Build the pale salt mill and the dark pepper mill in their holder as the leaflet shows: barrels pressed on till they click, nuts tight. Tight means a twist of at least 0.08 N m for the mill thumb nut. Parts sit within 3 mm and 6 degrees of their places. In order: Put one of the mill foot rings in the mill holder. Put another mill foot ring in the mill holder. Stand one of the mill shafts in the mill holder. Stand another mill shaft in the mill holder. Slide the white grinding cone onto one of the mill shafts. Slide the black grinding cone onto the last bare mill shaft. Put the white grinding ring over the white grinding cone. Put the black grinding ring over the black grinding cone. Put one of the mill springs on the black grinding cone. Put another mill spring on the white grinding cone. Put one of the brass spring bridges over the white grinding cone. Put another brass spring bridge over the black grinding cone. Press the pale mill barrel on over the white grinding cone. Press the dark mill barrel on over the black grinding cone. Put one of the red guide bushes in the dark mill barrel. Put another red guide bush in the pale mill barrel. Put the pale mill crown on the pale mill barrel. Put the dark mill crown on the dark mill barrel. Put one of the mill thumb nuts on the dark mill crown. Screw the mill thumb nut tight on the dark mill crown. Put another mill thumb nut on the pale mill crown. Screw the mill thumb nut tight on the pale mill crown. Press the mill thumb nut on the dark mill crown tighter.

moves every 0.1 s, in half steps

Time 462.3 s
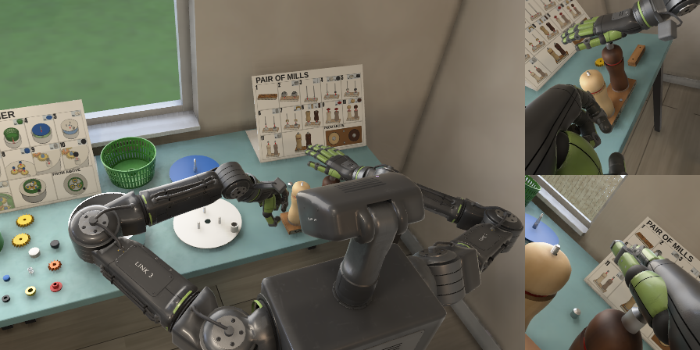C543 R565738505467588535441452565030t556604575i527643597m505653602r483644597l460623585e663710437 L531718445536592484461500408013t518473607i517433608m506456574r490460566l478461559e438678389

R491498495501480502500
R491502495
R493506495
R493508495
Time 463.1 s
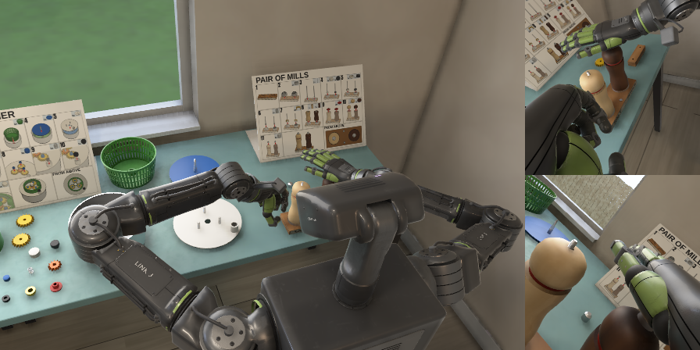C543 R563741504465588533437452561030t556604575i527643597m505653602r483644597l460623585e663710438 L531718445536592484461500408013t518473607i517433608m506456574r490460566l478461559e438677389

hold
hold
hold
hold
R497498497
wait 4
R499502498
R499506498
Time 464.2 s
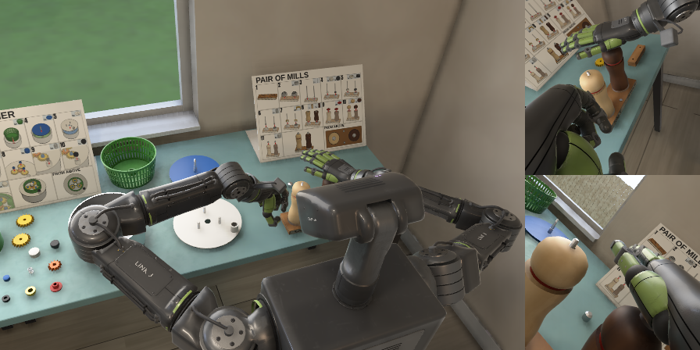C543 R562742504465588533437452561030t556604575i527643597m505653602r483644597l460623585e662710438 L531718445536592484461500408013t518473607i517433608m506456574r490460566l478461559e438677389

R499508496
R499504496
hold
R499498498
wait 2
R499500498
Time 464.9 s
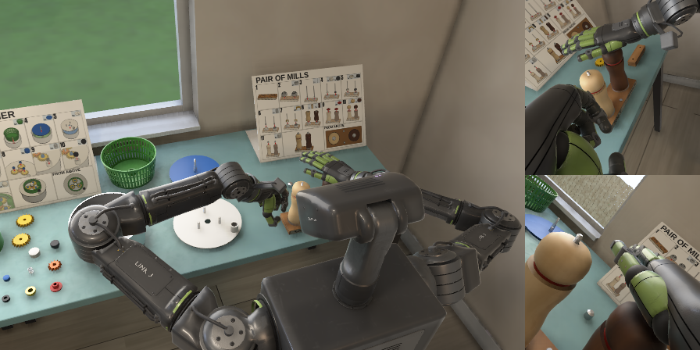C543 R562743504465588533437452561030t556604575i527643597m505653602r483644597l460623585e662711438 L531718445536592484461500408013t518473607i517433608m506456574r490460566l478461559e438677389

R499506498
R499512498499498498500
R500512500
R502514499
